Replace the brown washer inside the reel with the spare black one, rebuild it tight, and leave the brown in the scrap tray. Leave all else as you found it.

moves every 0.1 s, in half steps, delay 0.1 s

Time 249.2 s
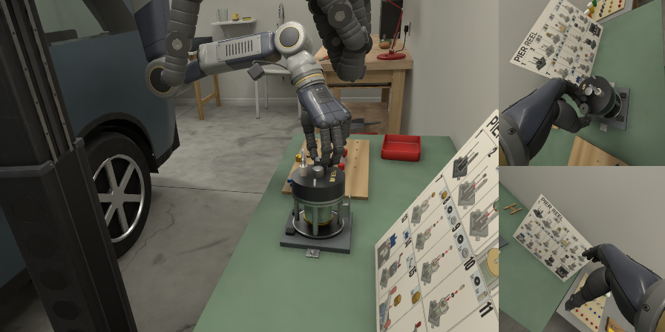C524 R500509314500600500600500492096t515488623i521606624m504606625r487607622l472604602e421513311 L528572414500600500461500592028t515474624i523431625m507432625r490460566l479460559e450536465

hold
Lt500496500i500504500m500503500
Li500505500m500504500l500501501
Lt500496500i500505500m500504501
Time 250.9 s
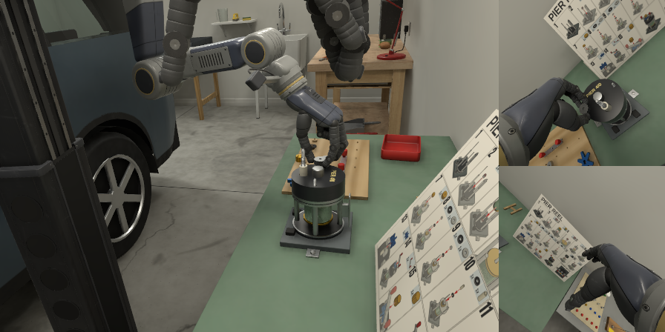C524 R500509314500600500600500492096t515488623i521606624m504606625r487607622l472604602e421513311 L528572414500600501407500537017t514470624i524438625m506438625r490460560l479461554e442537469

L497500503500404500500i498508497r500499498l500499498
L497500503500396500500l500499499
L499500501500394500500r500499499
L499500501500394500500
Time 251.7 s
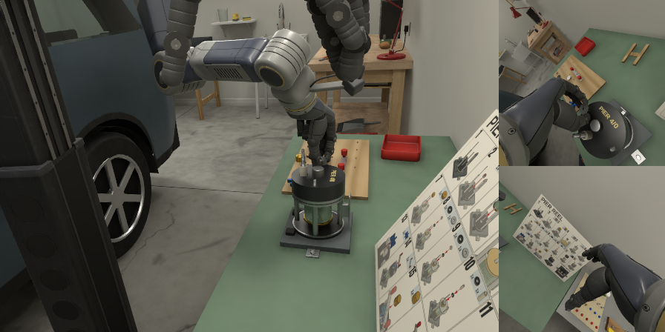C524 R500509314500600500600500492096t515488623i521606624m504606625r487607622l472604602e421513311 L528572414500600500456500410017t514471624i524439625m506439625r490458556l478458551e461529445

Lt502489498i499507499m499506498
Lt502491498i499506498m499505498r500499500
Lt501493498i499505498m500504498
Lt500498499i500502499m501501499r500500499
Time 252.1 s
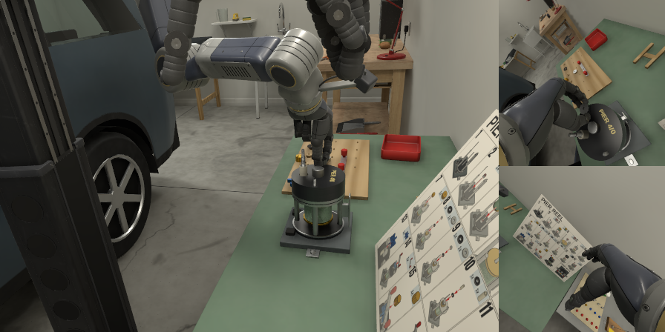C524 R500509314500600500600500492096t515488623i521606624m504606625r487607622l472604602e421513311 L528572414500600500465500406017t515470624i524438626m506439625r490457556l478458551e462528443

L499500501500510500500t499501500i500499500m501499500r500501500
L500500503500548500500t499502500i500498500m500498500
L498500504497584500500t499503500i499497500m500496500
L497498503497602500500t500504500i500496500m500496500
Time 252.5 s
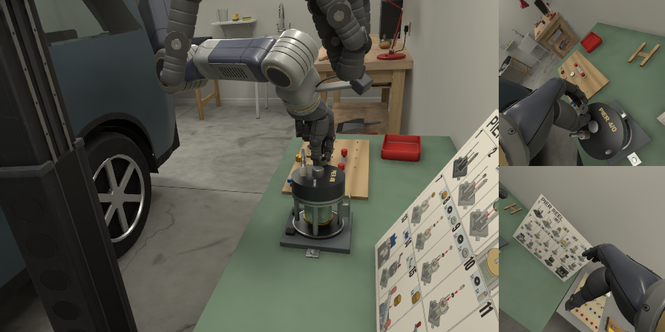C524 R500509314500600500600500492096t515488623i521606624m504606625r487607622l472604602e421513311 L528572414500600501451500413020t515472624i524436626m507437625r490458556l478458551e460530446

L497498503500604500500t500502500i500497500
L499500501501604499500i500497500m500497500r500501502l500500502
L499500501499604499500i500499500r500501506l500501503
L499498501499598499500r500501505l501502506
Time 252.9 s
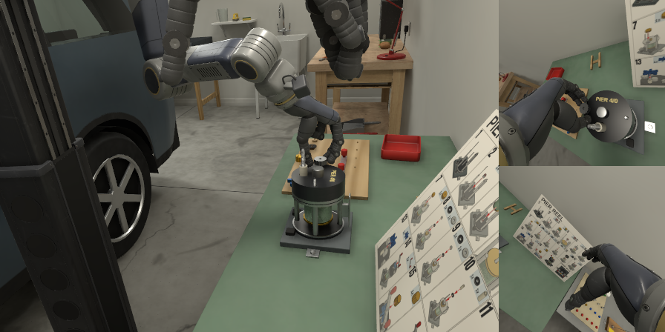C524 R500509314500600500600500492096t515488623i521606624m504606625r487607622l472604602e421513311 L528573414499600500402499482028t514475624i524432626m507432625r490459557l478458552e445536466

L500498503499590499500l500501504
L498500504500588500500t501500500r500500502
L498500504500588500500r500500502l500500502
L500500503499588499500r500500502
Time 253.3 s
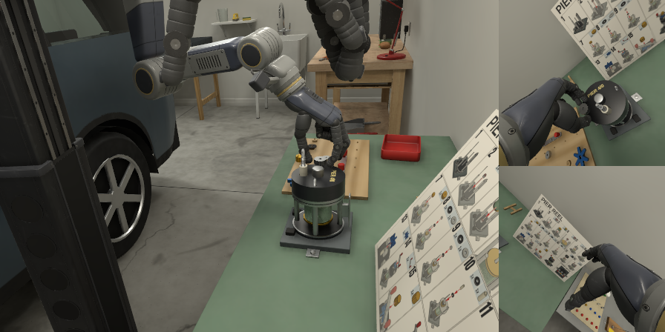C524 R500509314500600500600500492096t515488623i521606624m504606625r487607622l472604602e421513311 L528572414499600500409499541028t514475624i524432626m507431625r490459562l478460556e442537469

L499500501499590499500r500500502
L499498501499588499500r500500502l501500501
L499496501499558499500r500500502
Ll500500501
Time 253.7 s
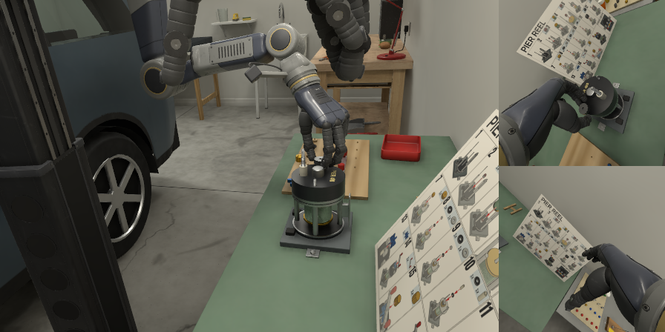C524 R500509314500600500600500492096t515488623i521606624m504606625r487607622l472604602e421513311 L528573414500600500453500588028t515475624i524432626m507431625r490459564l478460558e448536466

Ll500501501
hold
Lt500496500i500505500m500504500
Lt500495500m500505500
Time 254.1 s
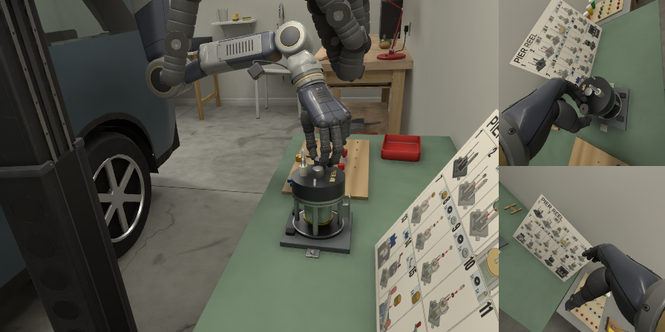C524 R500509314500600500600500492096t515488623i521606624m504606625r487607622l472604602e421513311 L528572414500600500461500592028t515475624i524432626m507431625r490459566l478461559e450536466

Li500506500m500505500
Lt500499500i500506500m500505500
Lt500501500i500504500m500505500
Lt500499500i500502500m499501500
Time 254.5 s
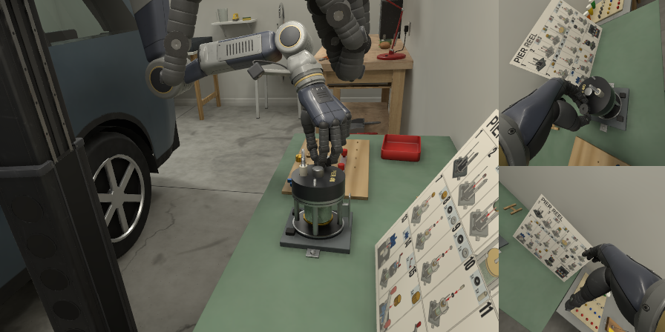C524 R500509314500600500600500492096t515488623i521606624m504606625r487607622l472604602e421513311 L528572414500600500461500592020t515472625i524438626m507437626r490459566l478461559e450536466

Lt500492498i499504498m499502498
Lt501486497i499506498m499504498r500500497l501500497
L498500504500494500500t501484495i498507497m500506497
L498500504500460500500i498508498r500500497
L497500503500424500500t501486496i498509497m500507498r500500497l501499498
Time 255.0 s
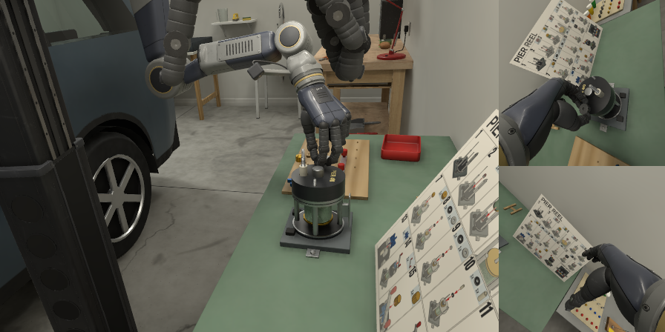C524 R500509314500600500600500492096t515488623i521606624m504606625r487607622l472604602e421513311 L528572414500600500456500590017t515470624i524438626m506438625r490459563l479461557e448536466

L497498503500410500500l501499498
L499500501500410500500r500500497l500499498
L500500503500412500500
L498500504500412500500r500499497l500500498
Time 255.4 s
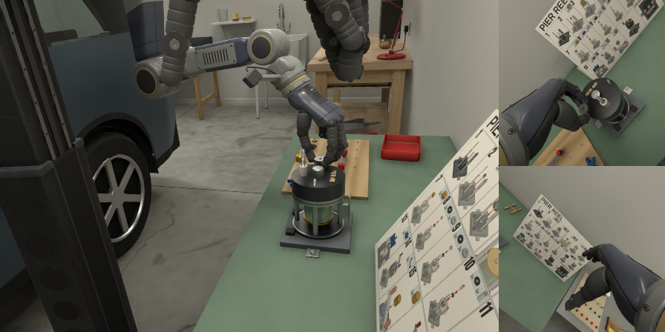C524 R500509314500600500600500492096t515488623i521606624m504606625r487607622l472604602e421513311 L528572414500600500414500551017t514470624i524438626m506438625r490459560l479460555e442537469

L498500504500410500500
L498500504500404500500r500499498l500499498
L498500504500396500500
L498500504500394500500t502486496r500499498l500499499
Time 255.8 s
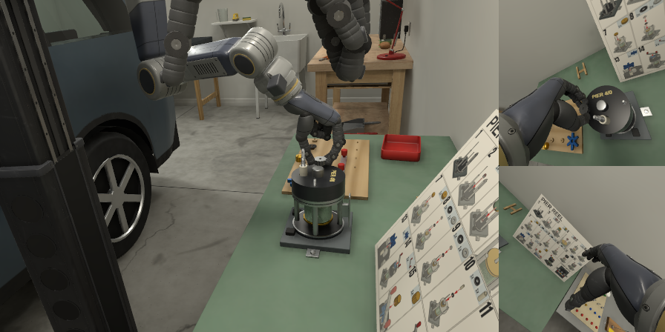C524 R500509314500600500600500492096t515488623i521606624m504606625r487607622l472604602e421513311 L528572414500600500401500486017t514470624i524438626m506438625r490459558l479460553e446536465

L498500504500394500500
L498500504500392500500e555466412
L497500503500400500500
L494500503500438500500
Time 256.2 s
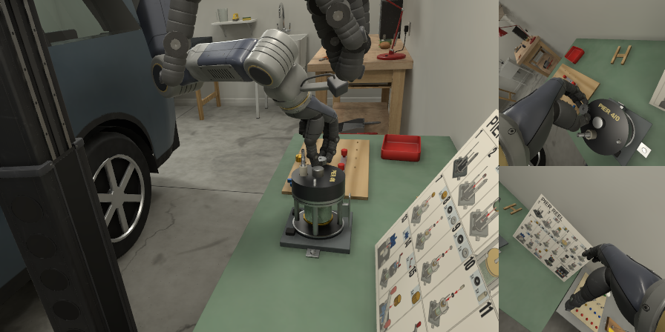C524 R500509314500600500600500492096t515488623i521606624m504606625r487607622l472604602e421513311 L528572414501600500441500419017t515471624i524439625m506439625r490458556l478459551e458531449

hold
L496500504499498501500
hold
Lt502489497i499506498m500504498
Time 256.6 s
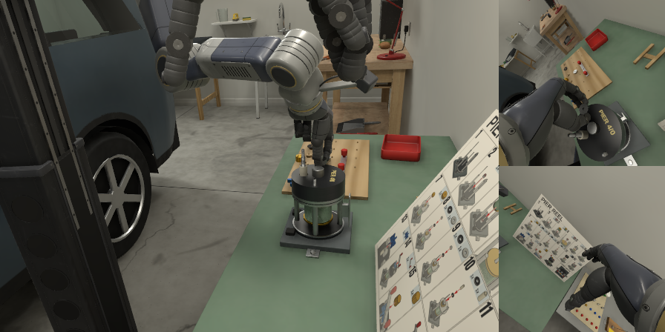C524 R500509314500600500600500492096t515488623i521606624m504606625r487607622l472604602e421513311 L528572414501600500465500406017t515471624i524439625m506439625r490458556l478459551e462528443

L497500503500504500500t500496499i500502499m500501499
L497500503500512500500t499501500i500499500m500499500
L497500503499548501500t499502500i500498500m500498500
L498500504499586501500t499503500i499497500m500497500
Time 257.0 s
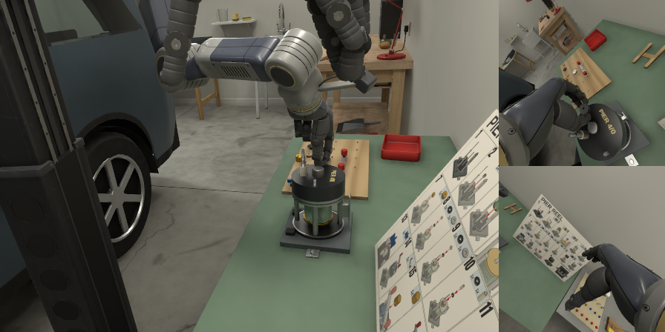C524 R500509314500600500600500492096t515488623i521606624m504606625r487607622l472604602e421513311 L528572414500600500462500407019t515471624i524437626m506438625r490458556l478459551e462528444

L497500503499602499500t500504500i500497500m500496500
L499498501499604499500t500502500
L499498501500604500500i500497500m500497500r500502503l500501503
L499498501501604499500r500502506
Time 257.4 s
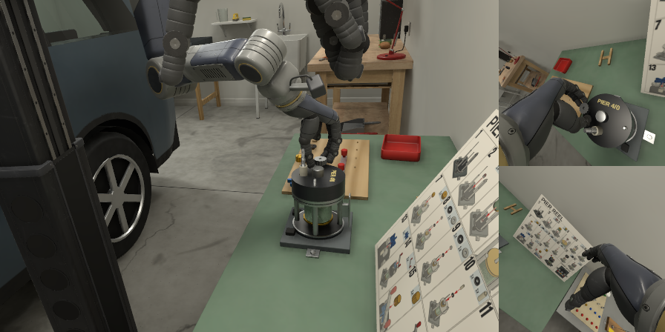C524 R500509314500600500600500492096t515488623i521606624m504606625r487607622l472604602e421513311 L528572414499600500411499454026t515475624i524434626m506434625r490458556l478459551e451535459

L499498501499598499500
L499498501499590499500l501502503
L500498503499588499500r500500502l501502503
L500500503499588499500r500500502l501501503
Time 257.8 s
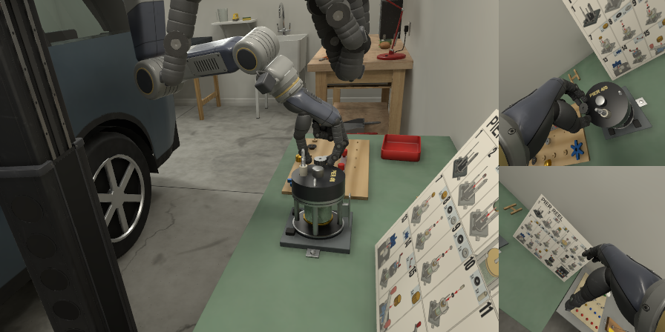C524 R500509314500600500600500492096t515488623i521606624m504606625r487607622l472604602e421513311 L528572414499600501403499525028t515475624i524432626m506432625r490460562l478460555e442536468

L500500503499588499500r500500502
L500500503500590500500r500500502l500500502
L500498503500588500500r500500502
L499496501499558499500
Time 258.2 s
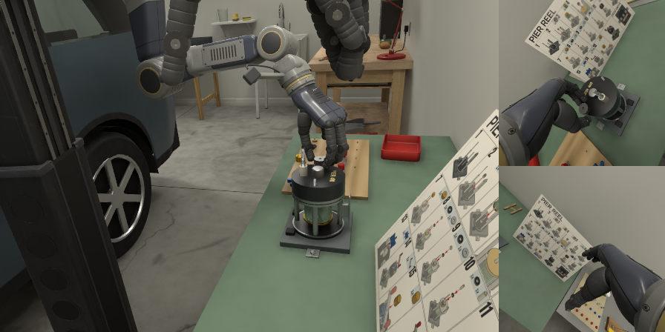C524 R500509314500600500600500492096t515488623i521606624m504606625r487607622l472604602e421513311 L528573414500600501439499579028t515475624i524432626m506432625r490460564l479461558e445536467

hold
Ll500499501
hold
hold
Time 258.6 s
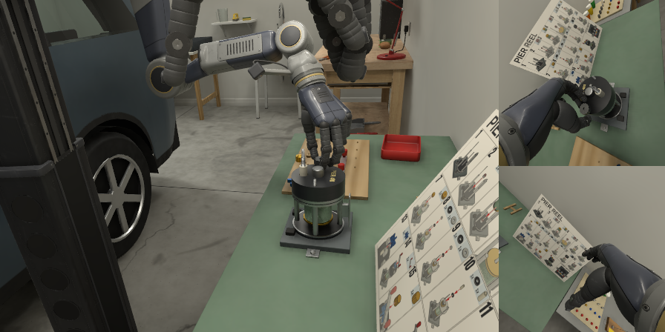C524 R500509314500600500600500492096t515488623i521606624m504606625r487607622l472604602e421513311 L528572414500600500461500592028t515475624i524432626m506432625r490460566l479461559e450536466

hold
Lt500495500i500506500m500505500
L499500501
Li500506500m500505500
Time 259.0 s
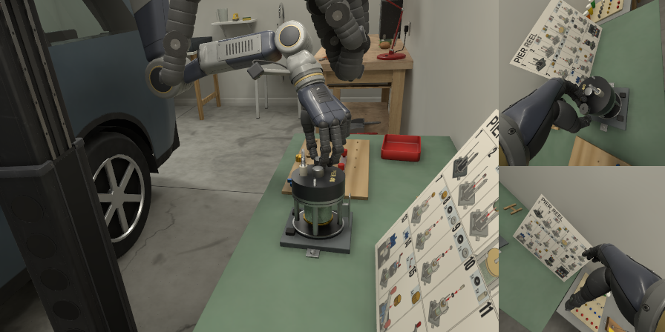C524 R500509314500600500600500492096t515488623i521606624m504606625r487607622l472604602e421513311 L528572414500600500461500592026t515474624i524433626m506433625r490460566l479461560e450536466

Lt500501500i500506500m500505500
Li500501500m500505500
Lt501496499i499503499m500501499
Lt501489498i499505498m500502498r500500498l500500498
Lt502486497i499507498m500504498r500500497l501500497
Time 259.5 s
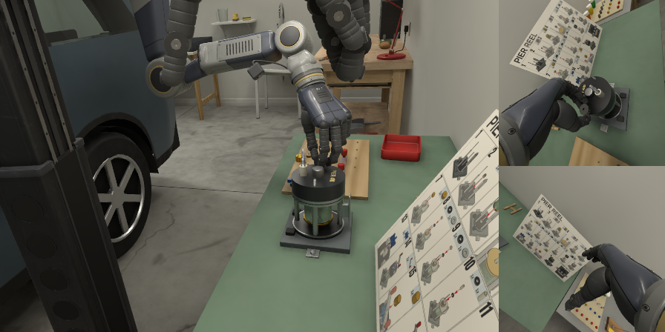C524 R500509314500600500600500492096t515488623i521606624m504606625r487607622l472604602e421513311 L528572414500600500461500592019t515472624i524438626m506438625r490460566l479461560e450536466

L498500504500480500500m500505498
L497500503500440500500t502487497i499508498m499506498r500500497l501499497
L497500503500414500500t502487496m499507497r500500497
L497500503500410500500t502486496i498509497l500500498
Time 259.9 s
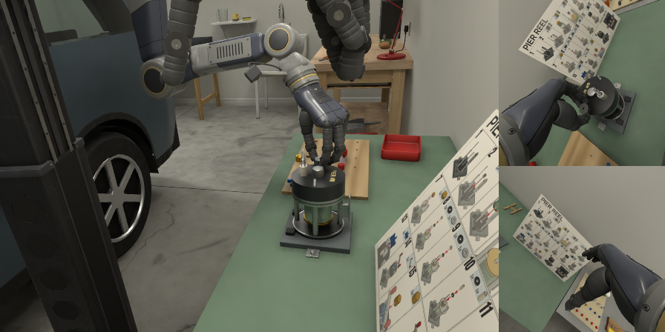C524 R500509314500600500600500492096t515488623i521606624m504606625r487607622l472604602e421513311 L528572414500600500436500577017t514470624i524438626m506438625r491460562l479460556e446536467

L499500501500412500500r500500497l500500498
L499500501500412500500l500500498
L499500501500410500500
L499500501500406500500t503487496r499499498l500499498
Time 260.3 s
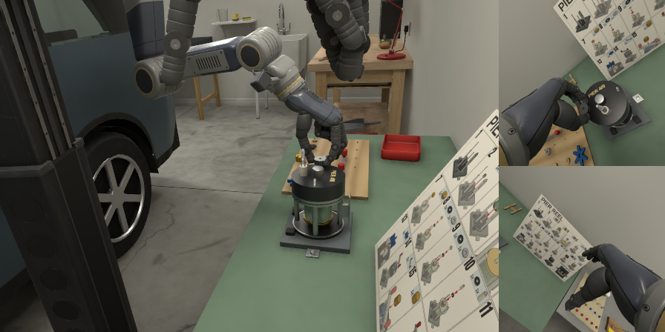C524 R500509314500600500600500492096t515488623i521606624m504606625r487607622l472604602e421513311 L528572414499600500402499521017t514469624i524438626m506438625r491460559l479460554e442536469

L499500501500400500500
L499500501500396500500
L497500503500394500500r500499499l500499499
L497500503500394500500
